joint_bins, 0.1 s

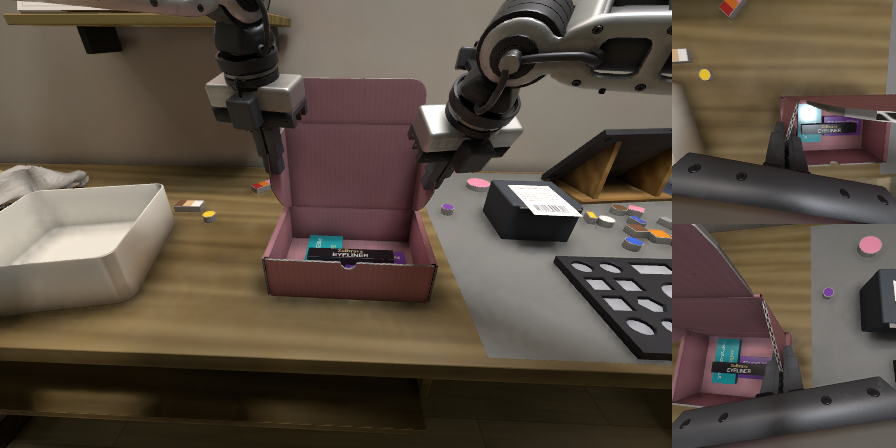R joints 121 34 -105 96 -88 68 49, 547 -110 148, 51 12 -85, 24 -97 1, 2. L joints 132 19 -126 72 -53 75 26, 552 121 165, 23 -5 -97, -24 -97 -1, 2. Torso joints 235. Base. Head 3 32. Camera 129 5 329, 85 5 -53, 6 -100 0

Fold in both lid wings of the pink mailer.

131 125 124 136 117 129 153 7 131 129 128 139 120 122 150 7 128 128 128 128 128 128
